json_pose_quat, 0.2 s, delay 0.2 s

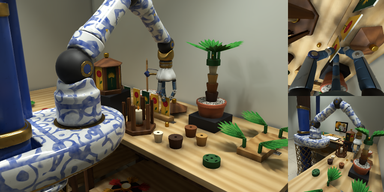R 563 99 868, 1 0 -100, 100 1 1, 10, tips 0 -13 147, 12 7 147, -10 6 147. Base. Camera -324 -737 1247, 64 71 -29, 74 -67 -2
{"arm": {"position": [0.563, 0.099, 0.868], "rotation": [0.003, 0.702, 0.712, 0.001], "gripper": 0.010, "thumb": [0.000, -0.013, 0.147], "index": [0.012, 0.007, 0.147], "middle": [-0.010, 0.006, 0.147]}, "base": [0.000, 0.000, 0.000]}

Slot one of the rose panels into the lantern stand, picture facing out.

{"arm": {"position": [0.563, 0.098, 0.868], "gripper": 0.002, "thumb": [0.000, -0.012, 0.147], "index": [0.006, 0.003, 0.147], "middle": [-0.008, 0.005, 0.146]}}
